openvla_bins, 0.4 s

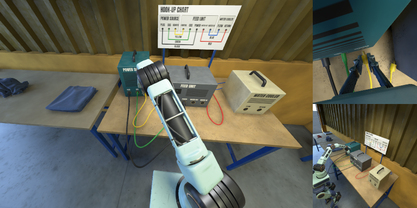R -93 -94 906, -2 44 90, 100 -4 4, 18. Base. Camera 662, 0 -69 -72

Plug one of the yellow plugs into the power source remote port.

128 125 135 127 128 128 0 128 128 128
